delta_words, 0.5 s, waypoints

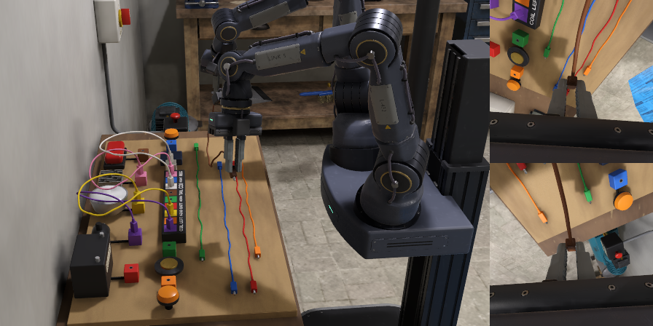R -68 708 1699, -9 95 29, -97 -15 21, 12. L -24 708 1268, -4 95 -30, 91 16 37, 12. Camera 913, 0 48 88, 100 0 0

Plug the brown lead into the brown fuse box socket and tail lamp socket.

R left 134 up 12 near 30 tipnear 30 cw 12 tipleft 10 close 12 L left 99 up 11 away 107 tipaway 28 ccw 12 tipleft 14 close 12
